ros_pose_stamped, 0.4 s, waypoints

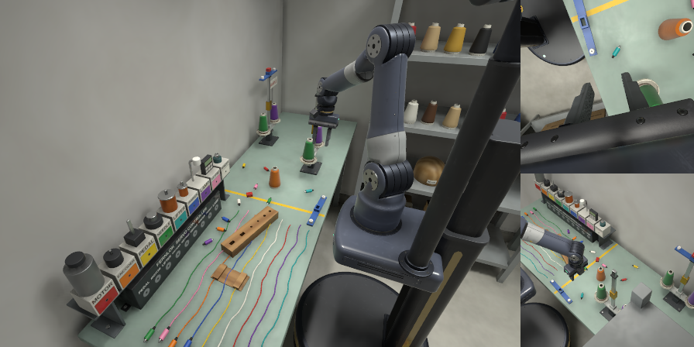R 319 -264 265, 1 13 -99, 100 -3 1, 42. Base. Camera 125 785 830, 34 -75 -57, -92 -40 -2
pose: {position: {x: 0.3187, y: -0.2641, z: 0.2652}, orientation: {x: -0.715, y: -0.696, z: -0.048, w: 0.043}}
gripper: {position: 0.0417}
base: {forward: 0.0000, left: 0.0000, turn_left: 0.000}

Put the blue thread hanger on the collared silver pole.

pose: {position: {x: 0.2924, y: -0.1880, z: 0.1408}, orientation: {x: -0.717, y: -0.689, z: -0.075, w: 0.069}}
base: {forward: 0.0000, left: 0.0001, turn_left: 0.000}
